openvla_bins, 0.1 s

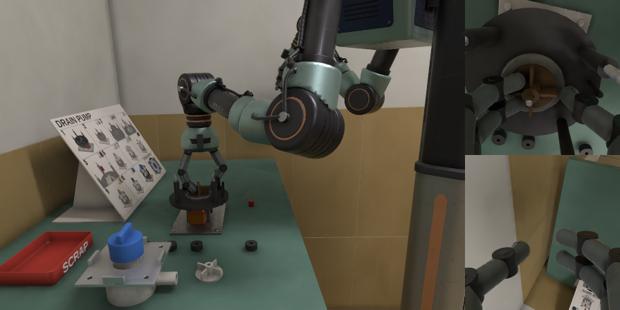R 181 -270 1197, -36 73 58, 10 64 -76, 24, tips 0 -21 145, 12 20 146, -12 20 146. L -73 74 773, 3 97 25, 99 -6 9, 32, tips 0 26 145, 12 -24 147, -12 -24 147. Base. Camera 349, -3 -97 -24

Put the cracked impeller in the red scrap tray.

128 128 128 128 128 128 48 128 128 128 128 128 128 128 128 128 128 128 128 128 128 128 64 128 127 128 128 130 128 128 130 128 128 128 128
